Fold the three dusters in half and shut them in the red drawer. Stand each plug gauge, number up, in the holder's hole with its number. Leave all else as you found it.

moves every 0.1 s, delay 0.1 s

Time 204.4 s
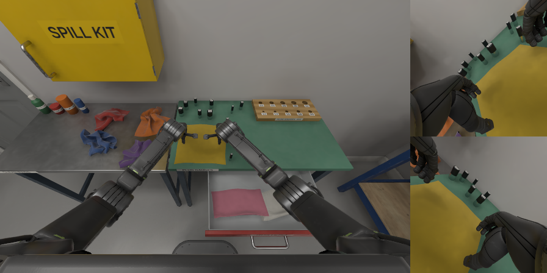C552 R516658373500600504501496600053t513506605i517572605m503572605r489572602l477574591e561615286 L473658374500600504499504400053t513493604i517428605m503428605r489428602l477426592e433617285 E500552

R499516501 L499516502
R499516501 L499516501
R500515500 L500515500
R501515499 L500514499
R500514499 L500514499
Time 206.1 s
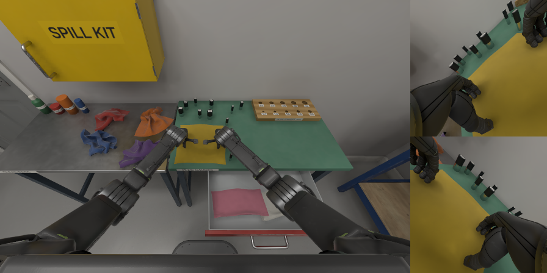C552 R516663369500600503500497600051t512507605i517570605m503571605r489569602l477570591e557608282 L473662371500600503500503400052t512493604i517429605m503429605r489431602l478430592e437610280 E500552

Rt500502500r500499500l500499500 Lt501500500m500502500r500501500l499500500
R501501503500500500500t501505500i500498500r500496500l500496500 L499501504t501496500i500502500m500501500r500503500l500503500
R501501504t501515498i500494499m500497499r500496500l500496500 L499501504t501485499i500506500m500503500
Rt501501500i500497500m500495500r500497500l500497500 Lt500494500i500505500m500505500r500503500l500503500
R500501504i500498500 L500501503t500499500
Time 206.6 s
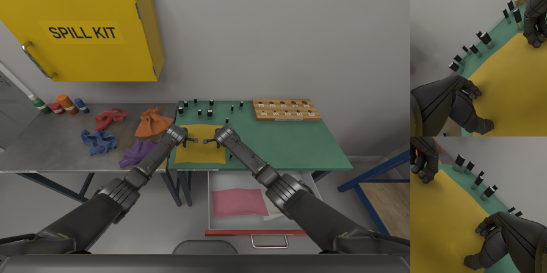C552 R516663370500600502500498600046t512508604i517565605m503568605r489564603l477566591e557608283 L473662372500600502500502400049t513494604i517434605m503431605r489435602l477433592e438609281 E500552

R500501504t500508500i500497500m500499500r500496500l500496500 L500501504i500503500m500505500r500503500l500503500
R500501503t501519498i500492499m500498500 Lm500505500
R500501502t500502500i500497500m500495500 L499501503t501490500i500503500m500501500r500505500l500504500
R500501503 Lt500496500m500501500r500503500l500501500
R500501503t500505500i500500501m501500500r500497500l500497500 L499501503m500503500l500502500
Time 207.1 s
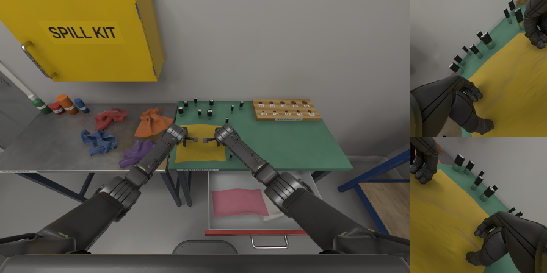C552 R516663371500600502500498600033t512514604i517557605m503562605r489560603l477561591e556607284 L473662373500600503500503400043t513494604i517440605m503438605r489439602l477437592e438609282 E500552

R500501502t501516498i500494499m500500499r500496500 Lt500487499i500505499r500504500l500505500
Rt503528494i500488497m500497499l500497500 Lt500498500i500501500m500501500r500500499l500501500
Rt504534489i500486495m500493498l500498500 Lt500489500i500504500m500501500r500503500l500504500
Rt502522492i500489497m500492499r500496500l500496500 L500501501t501478497i500509498m500505499r500505500l500505500
Rt500505499i500496500m500495500r500495500l500495500 Lt500494500i500501500m500501500r500499500l500499500
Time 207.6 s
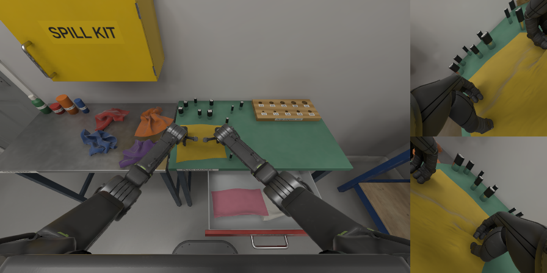C552 R516663372500600502500498600006t514535600i517548603m503557604r489556603l477558591e555606285 L473662374500600503500503400039t513493604i517443605m503440605r489442602l477441592e439608282 E500552

Rt499498502i500497501m500498501r500495500l500495500 Lt501483498i500505499m500504499r500503500l500503500
Rt499496502i500498500r500495500l500495500 Lt500495500i500498501m500500501r500498500l500498500
Rt499495502i500498500r500496500l500496500 Lt501485498i500505499m500503500r500504500l500504500
Rt500495502i500499500l500497500 Lt500496501i500492501m500497501r500497500l500497500
Rt500496502i500500501 Lr500496500l500496500
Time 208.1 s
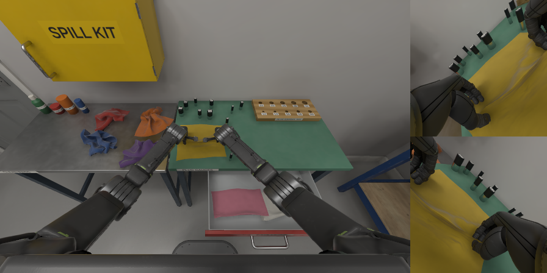C552 R516663372500600503500497600003t513534601i518547604m503553604r489548603l477550591e555607284 L473662374500600503500503400024t512483604i517449605m503444605r489445602l477443592e439608282 E500552

Rt500497502i500501501r500499500l500499500 L499501500500500500500
Rt499489502i500513501m500506501r500508499l500511500 Lt500498500
Rt499487502i500515501r500509499
Rt499486501i500515500
Rt500488501i500505500r500507500l501504500
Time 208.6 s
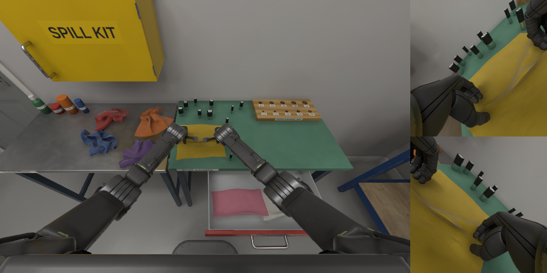C552 R516663372500600503500497600018t513526604i518556605m503557605r489553602l476557592e555607284 L473662374500600502500502400028t512481605i517441605m503441605r489441602l477440592e439608282 E500552

Rt500490501i500499500 Lt500497500
Rt500492501
Lt500497499
Ri500499500
Lt500496499
R500501499501500500500 L500501499501500500500
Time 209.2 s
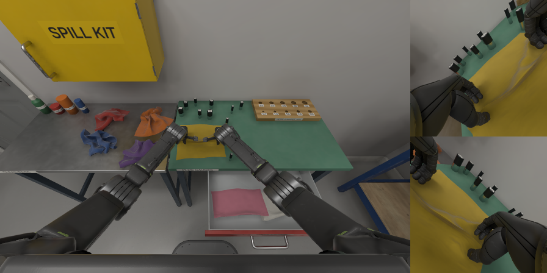C552 R516663372500600503500497600027t512519604i518559605m503558605r489560602l477561592e555606285 L473662374500600502500502400028t513481604i517441605m503441605r489441602l477440592e439608282 E500552

R500501498 L500501498
R500500498502500500500 L499501498502500500500
R500500497503500501500 L499501498503500500500
R500500497504500501500t501495501 L499501498
Rt501496501 L499502498503500501500
R499500497503500500500 L499502497503500501500
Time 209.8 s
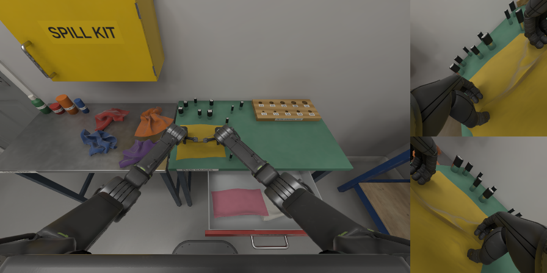C552 R516662372500600505500495600028t512518604i518559605m503558605r489560602l477561592e556607283 L473662373500600504500504400027t513480604i517441605m503441605r489441602l477440592e438609281 E500552

R499501495503500500500 L499502497503500500500
R499501493t501496500 L499502497503500500500t500497500
R500501491 L499502496503500500500
R500501489t501496500 L499502495
R500501489 L499502493t500499500
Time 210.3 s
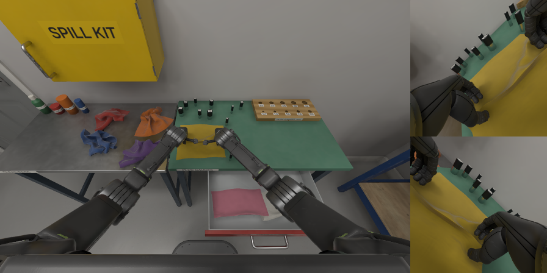C552 R515662371499600509500491600026t513520604i518559605m503558605r489560602l477561592e557609281 L473662373500600508500508400024t513478604i517441605m503441605r489441602l477440592e437610280 E500552

R500501488t500496501 L499502492t500501500
R500501488 L499502491t500503501
R500500488 L499501491t500505501
R500500488 L499501491t499508502
R501501488t499494501 L500501491t499510502
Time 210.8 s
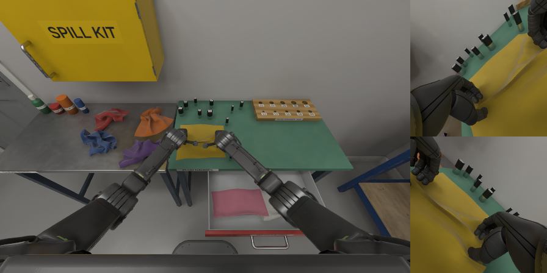C552 R515662367499600509500491600025t513521604i518559605m503558605r489560602l477561592e559611278 L472662370500600509500509400019t513472603i517441605m503441605r489441602l477440592e436611277 E500552

R501501489t499494501 L500501491t499511502
R501501490 L500502491t499512502
R500501490 L500502492t499513502
R500501490 L500502492t499514502
R500501491t498493501 L499502493
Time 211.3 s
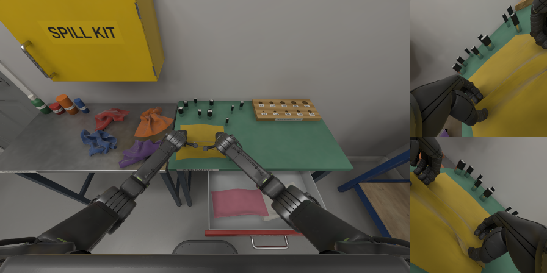C552 R516669369499600509501491600026t513521605i518559605m503558605r489560602l477561592e560619280 L473669374500600509499509400021t513475604i517441605m503441605r489441602l477440592e435620281 E500552

L499502494t499515501
Lt499515501
Lt499515501
Rt499493500 Lt499514501
Lt499514501
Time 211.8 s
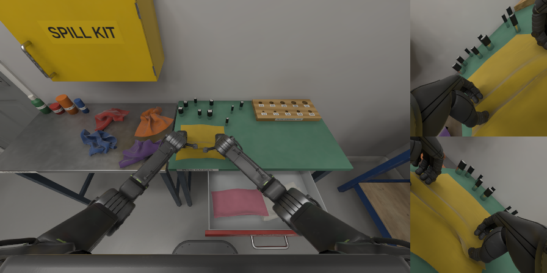C552 R515662362499600509500491600026t512521605i518559605m503558605r489560602l477561592e562613274 L472662367500600509500509400025t513479604i517441605m503441605r489441602l477440592e435613274 E500552

Rt499492500
L499502497
R500497498 L499498497
R500494498 L499494497t500513501
R500490498t500495501 L500489498
R500487499t501500500e505496504 L500486498
R500486498t501505500 L500485497t500494500
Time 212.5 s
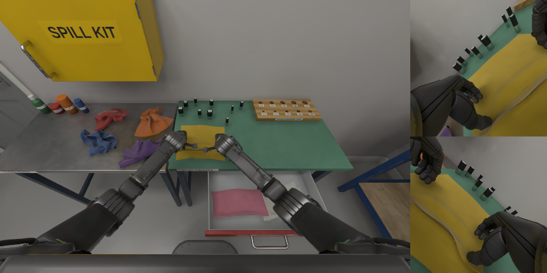C552 R515661361499600509500491600033t511514605i518559605m503558605r489560602l477561592e562613274 L472661366500600509500509400037t512491605i517441605m503441605r489441602l477440592e434613274 E500552

R500487497t501506500 L500487493t500489500
R499489494 L499491488t500489499
R498492490 L498495483e490503490
R497495486 L497498479e488504488
R496497484 L497499478
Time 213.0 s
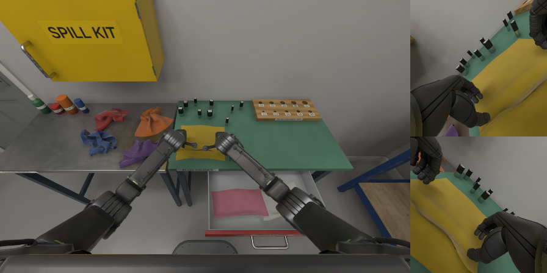C552 R515657360499600509500491600027t513519605i518559605m503558605r489560602l477561592e564613274 L472657364500600509500509400028t512481605i517441605m503441605r489441602l477440592e432614272 E500552

R496500484 L498499477
R497502485 L498501478
R498505488 L499503481
R499509492 L499506484
R499511495 L499509490
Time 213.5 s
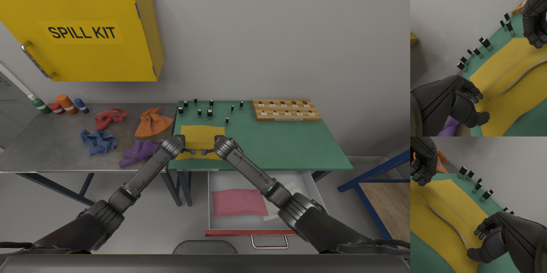C552 R514664360500600509501491600027t513519605i518559605m503558605r489560602l477561592e564621276 L471664362500600509499509400027t512480604i517441605m503441605r489441602l477440592e427623272 E500552

R499512498 L499513494
R500512498 L500514497
R500511499 L500513498
L500509498
L500505499
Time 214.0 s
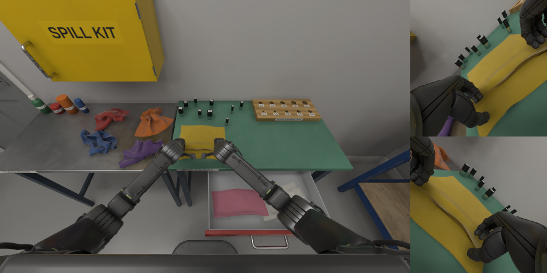C552 R514669359500600509501491600027t513519605i518559605m503558605r489560602l477561592e564622275 L471668359500600509499509400027t512480604i517441605m503441605r489441602l477440592e427624270 E500552

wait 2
Rt500500499
hold
Lt501500501
hold
R500500498 L500502498
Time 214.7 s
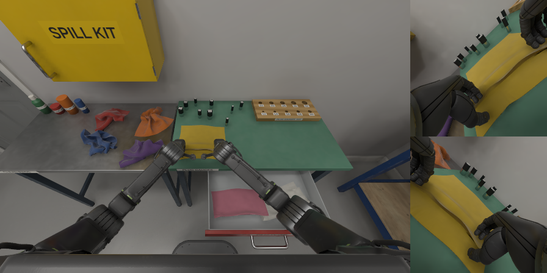C552 R514662354499600509500491600026t513520604i518559605m503558605r489560602l477561592e564615270 L471662354500600509500509400027t512480604i517441605m503441605r489441602l477440592e428617264 E500552

R500500496 L500502497
R500500495t500500501 L500502495
R500500494 L499502494t501501500
R500500493t499498501 L499502493t501502500
R501500492 L500502492
R500500491t499495501 L500501492t501506501
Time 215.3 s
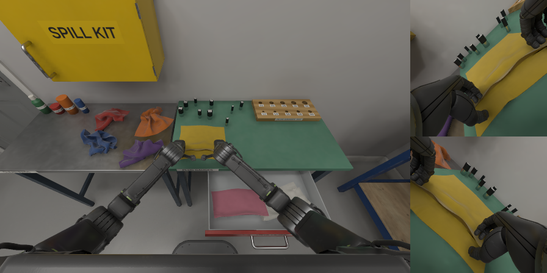C552 R514662353499600509500491600023t513523604i518559605m503558605r489560602l477561592e564616269 L471662353500600509500509400023t513476604i517441605m503441605r489441602l477440592e428617263 E500552

R501500491t500494501 L500501491t501508501
R500500491t500494501 L500501491t501509502
R500500491t500493501 L500501491t500510502
R500500491 L500501491
R500500491t500493501 L500502491t500511501
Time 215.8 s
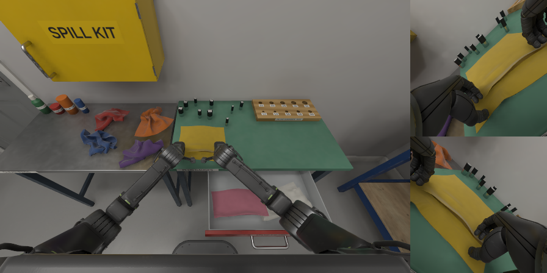C552 R514669355500600509501491600024t513522604i518559605m503558605r489560602l477561592e565624271 L471669356500600509499509400023t514476604i517441605m503441605r489441602l477440592e426625267 E500552

R500501492 L500502492
R500501492 L500502492t499512501
R500501493t499493500 L500501492
R500501493 L500502493t499512502
Lt499512501
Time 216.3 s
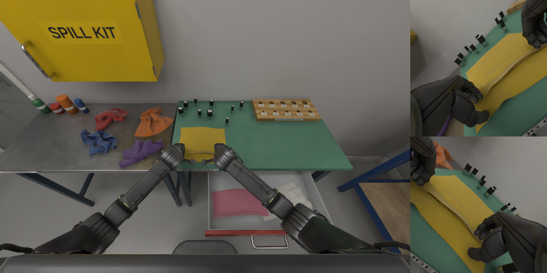C552 R514662347499600509500491600026t513521605i518559605m503558605r489560602l477561592e566617265 L471662348500600509500509400025t513478604i517441605m503441605r489441602l477440592e426618259 E500552

L500502496
Rt500494501 Lt499512501
hold
Lt499512501
hold
Rt500493501i500501500m500502500r500501500l500501500 Lt499513501i500499500m500499500r500499500l500498500
R500499499t500486500i500507500m500507500r500506500l500507500 L500501498t499519500i500494500m500493500r500493500l500493500
R500497499t500479499i500512500m500512500r500512500l500513500 L500499498t499527499i500488500m500488500r500488500l500488500
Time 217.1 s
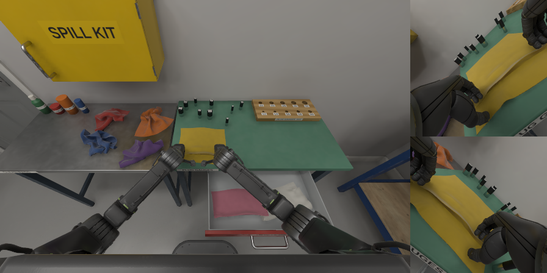C552 R514662346499600509500491600027t512520604i518559605m503559605r489560602l477561592e566617264 L471662347500600509500509400027t513480604i517441605m503441605r489441602l477439592e426618259 E500552

R500495499t501471498i500516500m500516500r500515500l500515499 L500497498t500534497i500484500m500484500r500484500l501487499
R500494499t501469495i500517500m500517500r500517500l500513497 L500495499t501537493i500483500m500483500r500483500l500487497
R500492500t501482497i500512500m500513500r500512500l500508497 L500493499t501530491i500487500m500487500r500487500l500491497
R500491500t500500501i500507500r500508500l500506497 L500490501t500507498l499493497
R500490500t499509503r500503500l500502499 L500490502t499490504l500496498
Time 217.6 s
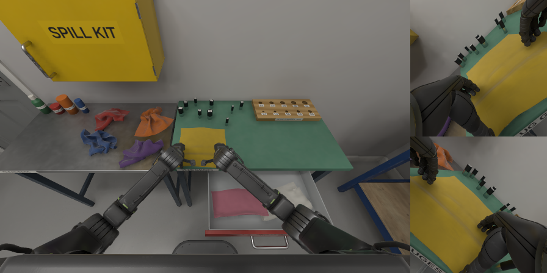C552 R514668352500600509501491600081t513485601i518582605m503582606r489582602l477580589e566624269 L471668352500600509499509400081t513519600i517418606m503419606r489418603l477420590e425625265 E500552

R500491501t499510503 L500491503t499486505
R501492502 L500493504
R501494504 L500495506501500500500t500493502
R501496506 L500497508
R500498508501500500500 L500498509
